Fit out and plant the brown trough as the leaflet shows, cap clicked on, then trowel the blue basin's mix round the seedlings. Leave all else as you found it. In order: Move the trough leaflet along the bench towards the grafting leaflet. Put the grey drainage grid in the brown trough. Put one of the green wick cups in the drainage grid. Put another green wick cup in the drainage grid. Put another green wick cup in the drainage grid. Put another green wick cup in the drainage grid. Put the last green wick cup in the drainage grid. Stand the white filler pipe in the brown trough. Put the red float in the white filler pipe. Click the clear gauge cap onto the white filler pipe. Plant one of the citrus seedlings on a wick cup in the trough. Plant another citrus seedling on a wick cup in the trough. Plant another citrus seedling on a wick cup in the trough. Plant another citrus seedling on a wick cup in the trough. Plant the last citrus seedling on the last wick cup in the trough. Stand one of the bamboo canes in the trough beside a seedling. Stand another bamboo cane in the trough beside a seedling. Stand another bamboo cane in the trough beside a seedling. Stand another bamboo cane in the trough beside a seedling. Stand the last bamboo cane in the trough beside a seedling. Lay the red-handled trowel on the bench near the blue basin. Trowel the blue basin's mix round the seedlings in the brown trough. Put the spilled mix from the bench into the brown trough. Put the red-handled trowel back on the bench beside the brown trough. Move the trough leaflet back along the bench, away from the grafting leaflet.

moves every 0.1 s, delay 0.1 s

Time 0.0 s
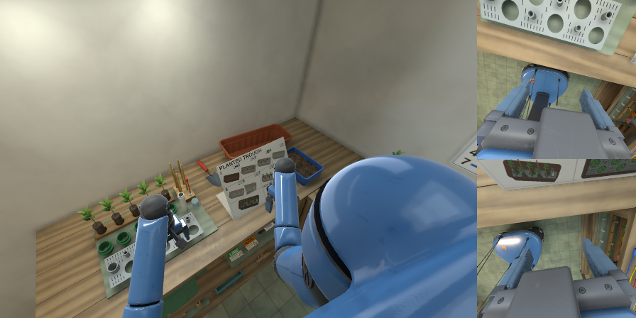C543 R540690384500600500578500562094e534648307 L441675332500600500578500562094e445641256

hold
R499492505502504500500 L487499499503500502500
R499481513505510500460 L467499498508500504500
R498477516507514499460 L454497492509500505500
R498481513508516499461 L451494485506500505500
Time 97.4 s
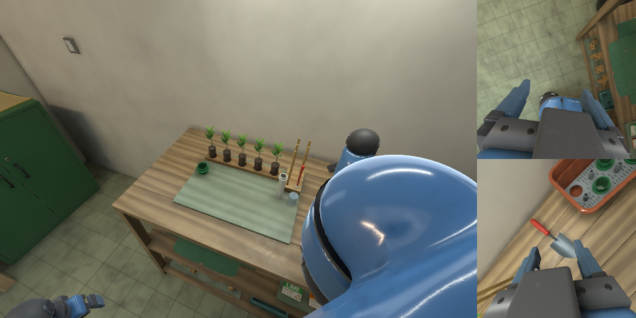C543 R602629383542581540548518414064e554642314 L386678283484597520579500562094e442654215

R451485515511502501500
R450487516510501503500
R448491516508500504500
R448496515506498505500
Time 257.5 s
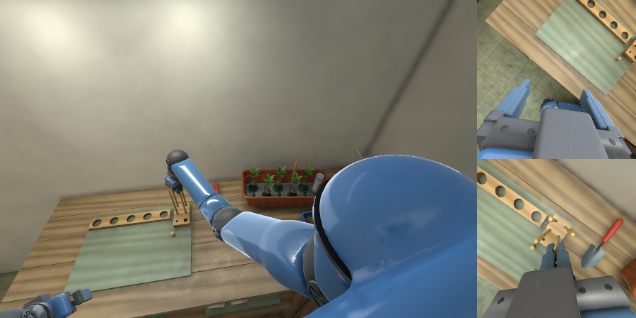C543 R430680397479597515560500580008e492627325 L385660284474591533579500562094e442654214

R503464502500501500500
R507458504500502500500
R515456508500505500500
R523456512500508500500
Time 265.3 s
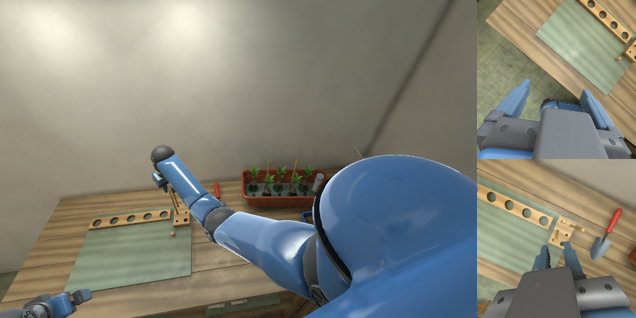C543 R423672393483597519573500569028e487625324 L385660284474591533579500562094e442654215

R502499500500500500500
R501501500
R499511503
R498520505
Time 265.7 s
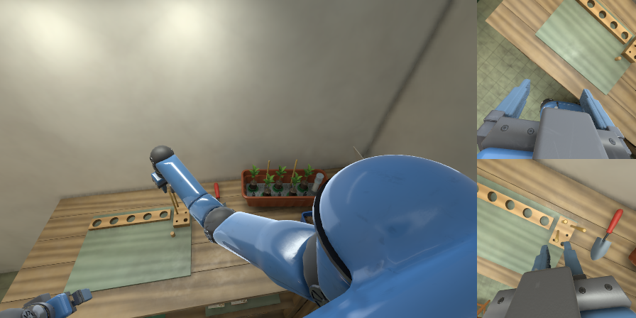C543 R423672393482597519573500569028e486625324 L385660284474591533579500562094e441654215

R497521505
R497519505
R497518504
R498516503
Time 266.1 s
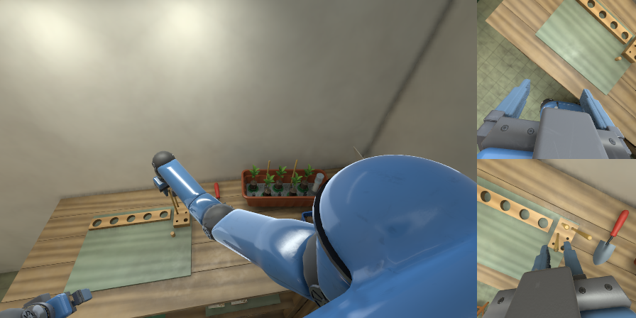C543 R422681395483597519573500569028e486623325 L385660284474591533579500562094e442654215

R498509501
hold
hold
R501500500500500500472
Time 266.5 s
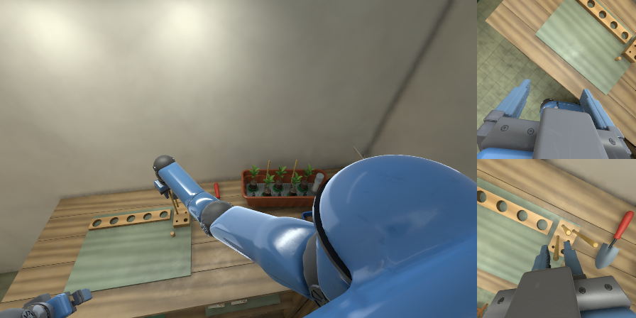C543 R421685396483597519573500569028e485621326 L385660284474591533579500562094e442654215

hold
hold
hold
hold
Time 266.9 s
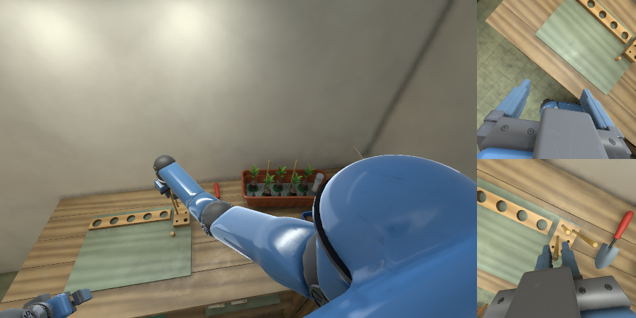C543 R421685396483597519573500569014e485621326 L385660284474591533579500562094e442654215

hold
hold
hold
R500487500
R500476500
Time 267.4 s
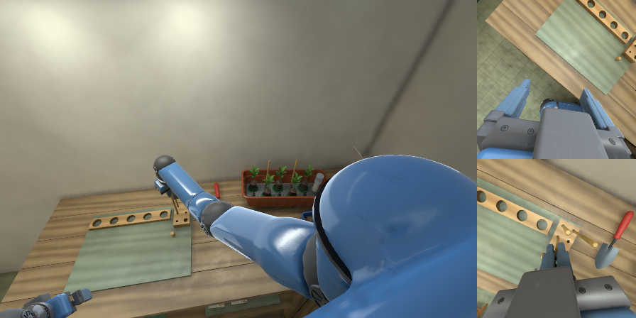C543 R421685396483597519573500569008e485621326 L385660284474591533579500562094e442654215

R500472499
R502472500
R511471502500502500500
R523472504500504500500
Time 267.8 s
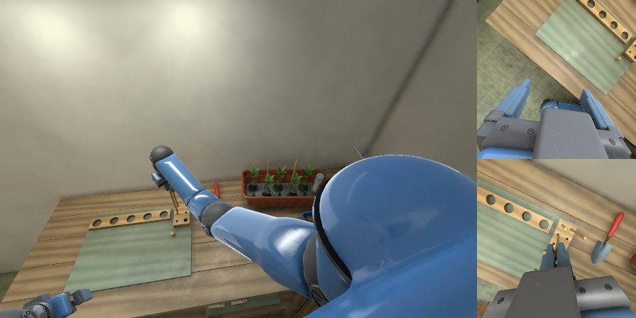C543 R422672397482597519573500568008e485622326 L385660284474591533579500562094e442654215

R536478505500506500500
R546482507500508500500
R551486507499509500500
R552488507499509499500
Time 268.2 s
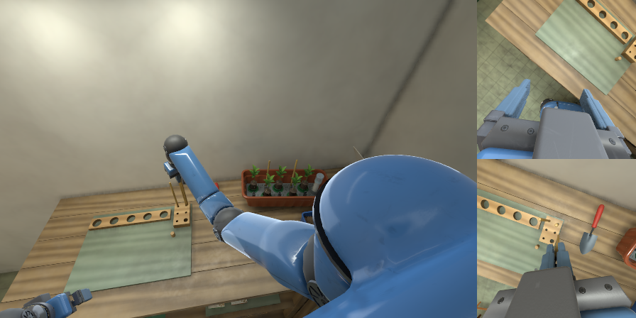C543 R439662399484596521579500561008e493628325 L385660284474591533579500562094e442654215

R551489507499509499500
R551489507500510499500
R551491507500510500500
R552494508500510500500
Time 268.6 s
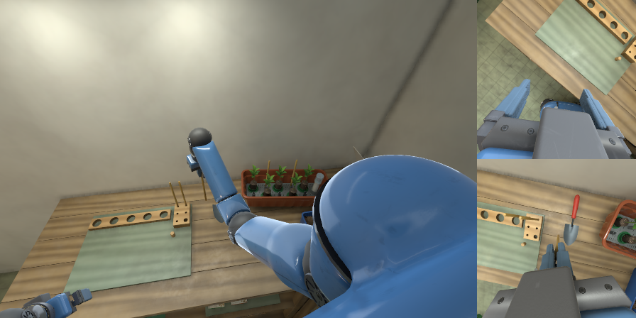C543 R461657402487597523587500549008e503633325 L385660284474591533579500562094e442654215

R552495509500510500500
R552497508501510500500
R552498508501511500500
R552499506501511500500
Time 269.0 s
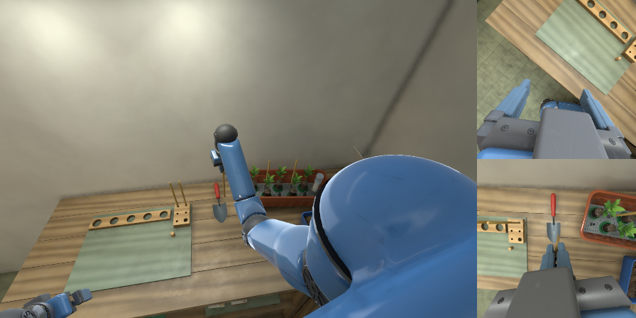C543 R484655405490596525594501535008e513637325 L385660284474591533579500562094e441654215

R552499505502511500500
R553500503502511500500
R553500503501511500500
R552501503500512499500
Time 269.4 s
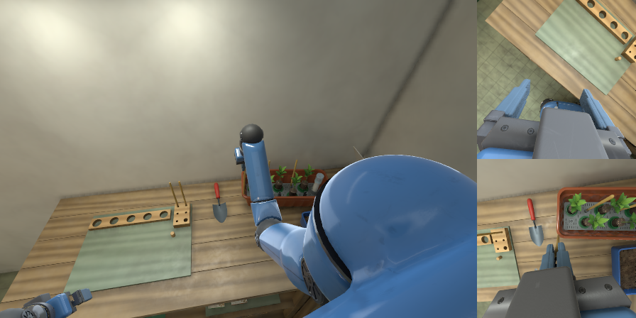C543 R508655407494596529598501518008e522640323 L385660284474591533579500562094e442654215

R552501505500512499500
R552501506500512500500
R552501504500512500500
R552500501500511499500
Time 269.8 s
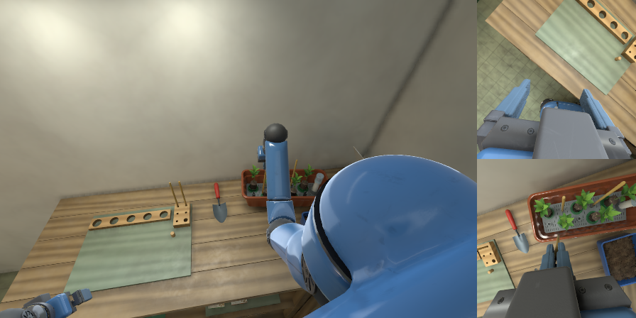C543 R531656409499596529600501499008e531640323 L385660284474591533579500562094e442654215

R552498498499509499500
R552497497499509500500
R552498498500509500500
R552499500500508500500
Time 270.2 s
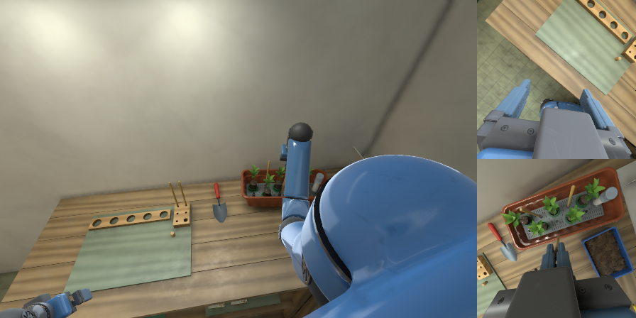C543 R555655409504596528599501485008e539639324 L385660284474591533579500562094e442654215

R551502506499508500500
R549507513499508499500
R543512522499508499500
R537518528499508500500
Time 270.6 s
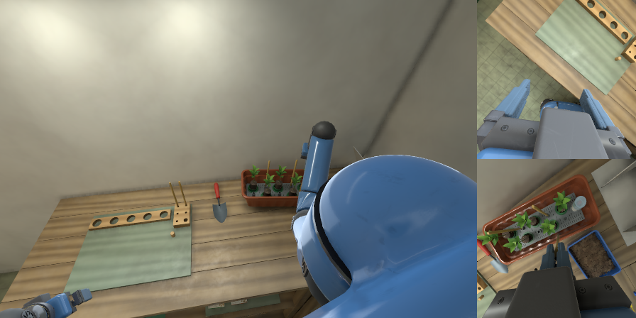C543 R577658413507596526596500473008e549635328 L385660284474590534579500562094e441654215

R529525530500507500500
R521529527500505500500
R511519516
hold
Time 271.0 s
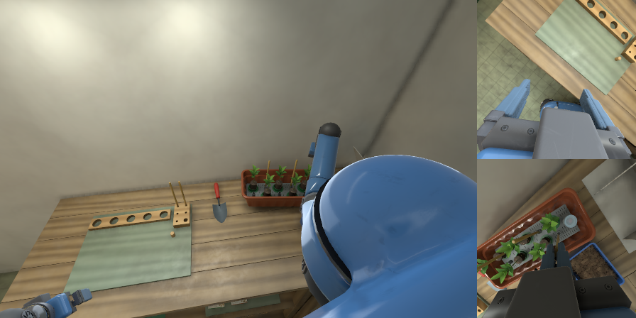C543 R589669424509597523593500464008e555626336 L385660284474591533579500562094e441654214

R498500500
hold
hold
R499504499500501500500
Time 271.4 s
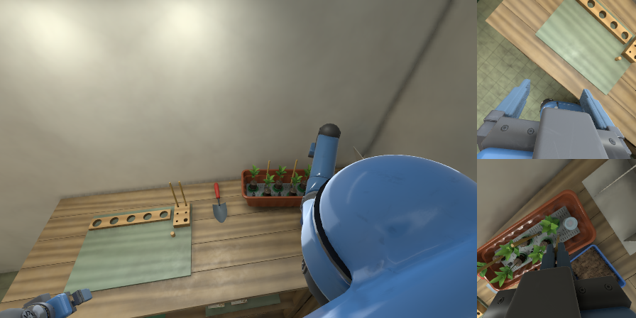C543 R589669425509597524593500464008e556625337 L385660284474591533579500562094e442654215

R499509498500501499500
R499514498
R500517499
R500519499
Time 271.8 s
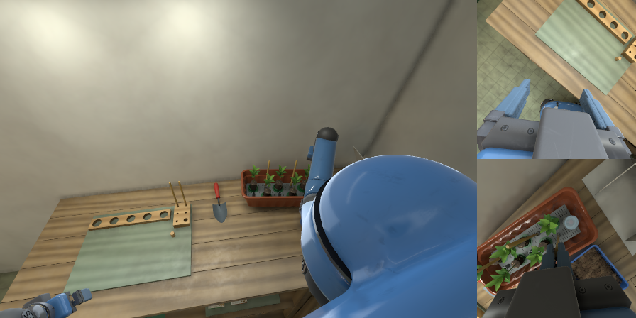C543 R589674424510597524593500463008e555626336 L385660284474591533579500562094e441654214

R500517500
R500511500
hold
hold
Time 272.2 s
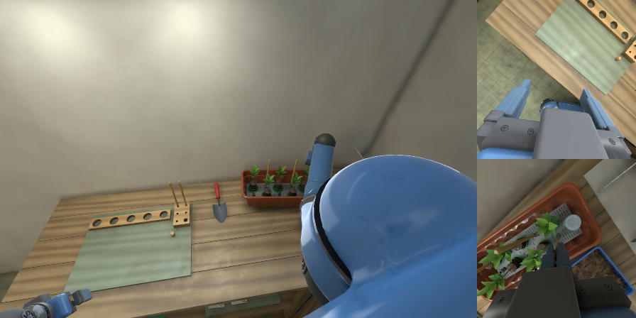C543 R589680424510597524593500463008e555627335 L385660284474591533579500562094e441654215

R500500500500500500516
hold
hold
hold
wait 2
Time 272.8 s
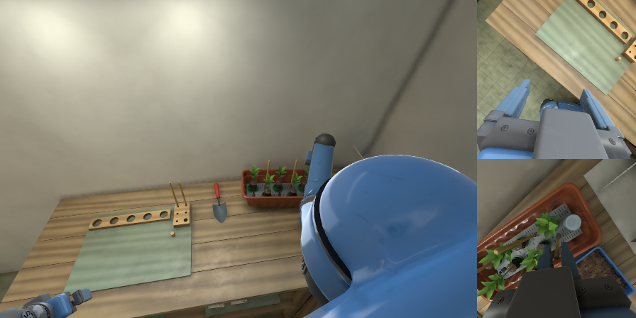C543 R589680424510597524593499463024e555627335 L385660284474591533579500562094e442654215

R500497499
R499484496
R495472492
R485470491500497500500
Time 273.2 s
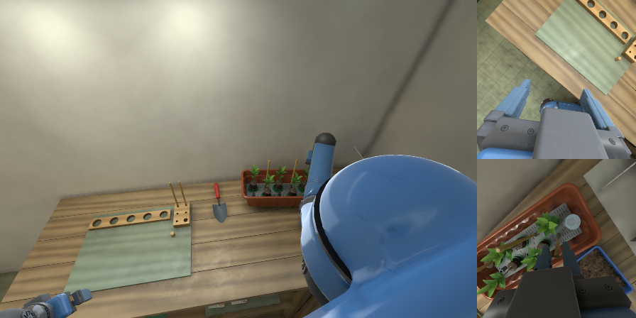C543 R588677424510597524593500463024e554628335 L385660284474591533579500562094e441654214

R474473492500494500500
R462481493499491500500
R452490495499488501504
R448494496500486501500
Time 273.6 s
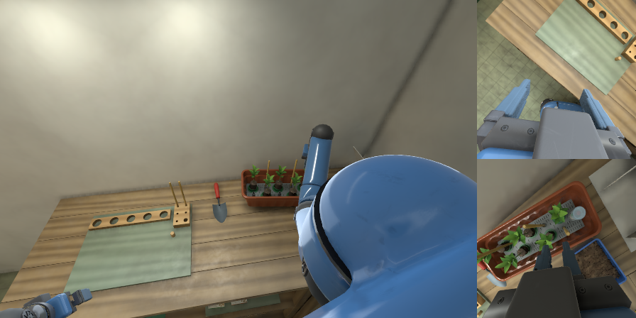C543 R578666420508596525596499471024e550631332 L385660284474591533579500562094e441654215

R447494495500486500500
R448495494499487500500
R449495495500487500500
R448496495500486501500
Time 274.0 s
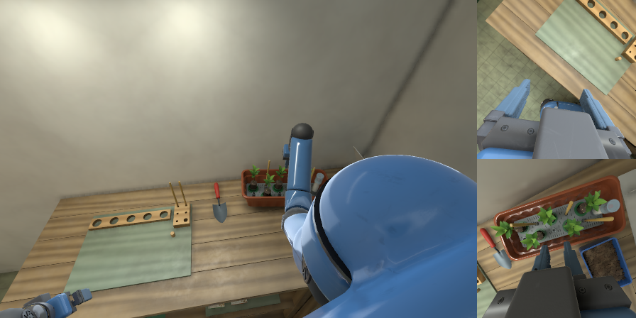C543 R554663418503597526600499491028e541635329 L385660284474591533579500562094e442654215

R448497495499486501500
R448498495500486500500
R448498495500487500500
R448498495500487501500
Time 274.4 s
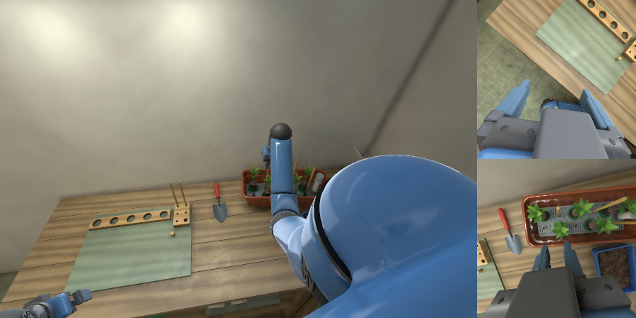C543 R531662416497597526599499513028e532637328 L385660284474591533579500562094e441654215

R449499495500486501500
R449500494500486500500
R448500494500486500500
R448501495500487501500
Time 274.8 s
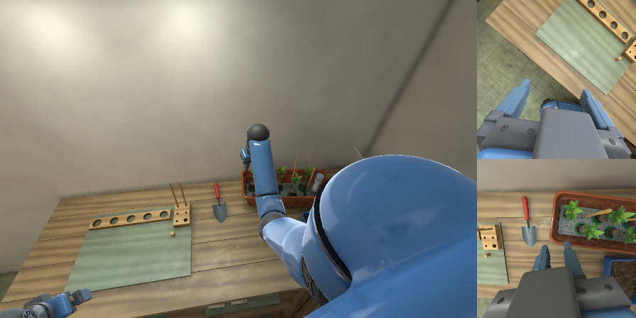C543 R508661414492597525594499533028e524637327 L385660284474591533579500562094e442654215

R449502495500487501500
R449503494500486500500
R448502494500486500500
R448503494500487501500
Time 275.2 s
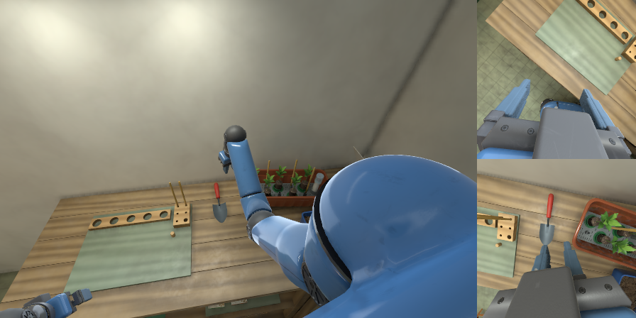C543 R485662411487597522585500552028e515635328 L385660284474591533579500562094e442654215

R449504494500487501500
R449505494500486500500
R450506494500487500500
R450506494500487501500
